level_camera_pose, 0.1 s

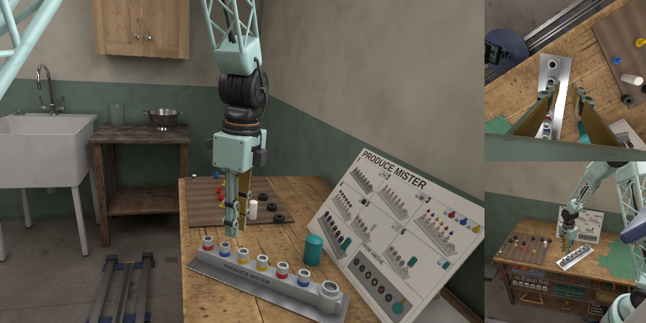R 10 411 699, 1 100 -1, 45 0 89, 30. Base. Camera 1374, 2 33 94, 100 -6 0
R502603425501600499545500589030 B500500500

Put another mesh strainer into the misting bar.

R498603438500600500545500589030
